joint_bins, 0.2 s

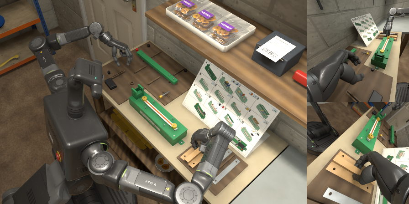R joints 103 56 -87 88 118 -84 -69, 508 -268 836, 1 -13 -99, -19 97 -13, 19, tips 15 29 124, 24 63 125, 6 63 125, -9 40 58, -21 40 53. L joints 102 93 -76 112 132 -60 -9, 419 310 948, -12 -51 -85, -85 49 -18, 35, tips 15 -22 124, 23 -72 125, 6 -72 125, -10 -40 66, -22 -39 59. Torso joints 151. Base. Camera -15 -746 2000, 32 55 -77, 86 -51 0

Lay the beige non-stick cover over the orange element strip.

132 128 131 127 130 123 131 11 128 128 128 128 128 128 128 128 128 127 129 127 128 129 127 128 128 128 128 128 128 128 93 128 128 128 128 128 128 128 128 128 128 128 128 128 128 128 128 128 128 128
